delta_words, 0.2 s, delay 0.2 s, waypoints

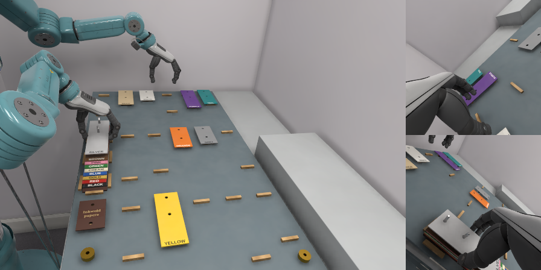R -253 452 689, -3 100 4, 97 2 23, 52, tips 15 15 126, 21 82 125, 4 82 125. L -108 409 1040, 0 100 0, -97 0 -24, 65, tips 15 -7 124, 22 -86 126, 4 -87 126. Base. Camera 512, 5 52 85, 99 -10 0

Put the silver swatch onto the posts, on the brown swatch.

R left 1 down 11 tipaway 0 close 14t500507500i500498500m500497500 L right 0 tipaway 0 open 1t500500500 B501500500
